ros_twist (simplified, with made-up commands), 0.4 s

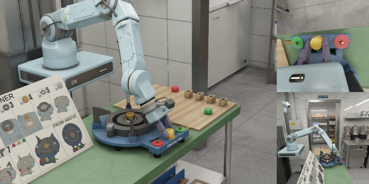R 750 -181 63, 55 6 -83, 10 -100 -1, 30. Base. Camera 1540 -1277 746, -59 72 -37, 78 62 -4

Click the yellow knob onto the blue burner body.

twist: {linear: {x: 0.000, y: 0.000, z: 0.000}, angular: {x: -0.01, y: -0.01, z: 0.00}}
gripper: {position: 0.045}
cmd_vel: {linear: {x: 0.000, y: 0.000}, angular: {z: 0.000}}
